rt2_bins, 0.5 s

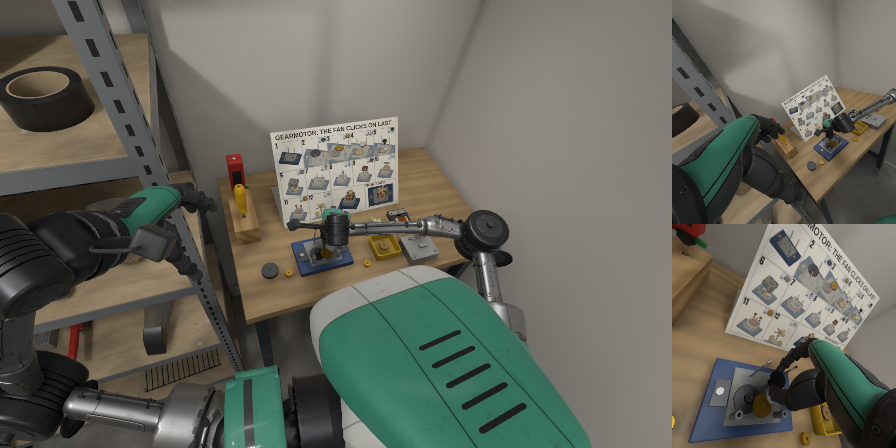R 521 -10 90, 8 -3 -100, 97 -25 9, 51, tips 20 30 125, 23 67 127, 4 123 122, -14 121 116, -33 115 95. L 276 253 458, 14 -36 -92, -96 17 -21, 90, tips 15 6 124, 21 -99 125, 4 -100 125, -12 -100 122, -28 -100 105. Base. Camera -24 163 850, 60 -21 -77, -21 -97 11

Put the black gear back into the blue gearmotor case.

0 128 128 124 129 133 126 160 128 128 128 128 128 128 128 128 128 128 128 128 128 128 128 128 128 128 128 128 128 15 128 128 128 128 128 128 128 128 128 128 128 128 128 128 128 128 128 128
